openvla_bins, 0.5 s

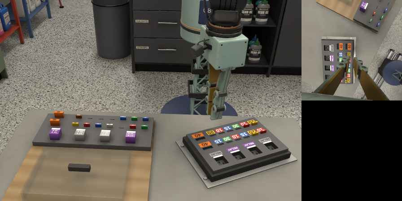R 186 27 965, 1 84 54, -25 -52 82, 16. Base. Camera 659, 0 -84 -55

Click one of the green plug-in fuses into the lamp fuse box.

39 117 147 128 157 147 23 128 128 128
